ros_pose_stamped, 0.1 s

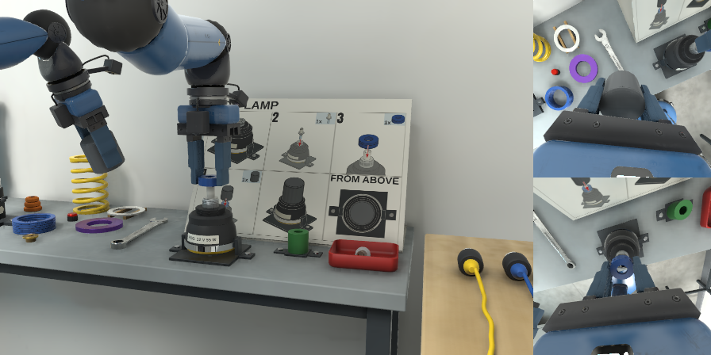R 527 4 896, 0 0 -100, 23 -97 0, 38. L 451 187 929, 42 -3 -91, -27 -96 -9, 59. Camera -117 -590 1045, 79 58 -17, 59 -81 0
right_pose: {position: {x: 0.5270, y: 0.0039, z: 0.8963}, orientation: {x: 0.993, y: 0.115, z: 0.000, w: 0.001}}
right_gripper: {position: 0.0383}
left_pose: {position: {x: 0.4506, y: 0.1871, z: 0.9291}, orientation: {x: -0.966, y: 0.143, z: -0.213, w: 0.016}}
left_gripper: {position: 0.0591}

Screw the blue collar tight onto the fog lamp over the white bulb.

right_pose: {position: {x: 0.5268, y: 0.0035, z: 0.8800}, orientation: {x: 0.993, y: 0.120, z: 0.000, w: 0.001}}
right_gripper: {position: 0.0286}
left_pose: {position: {x: 0.4505, y: 0.1871, z: 0.9292}, orientation: {x: -0.966, y: 0.143, z: -0.213, w: 0.016}}
left_gripper: {position: 0.0493}
